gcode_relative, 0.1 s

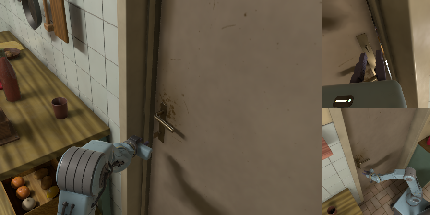R 622 241 915, 92 23 -32, -20 97 12, 22. Base. Camera -29 -312 1660, 68 48 -56, 61 -79 7

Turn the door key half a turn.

G91 G1 X6.1 Y-0.8 Z-2.3 A-0.6 B-3.4 C-2.2 S22.0
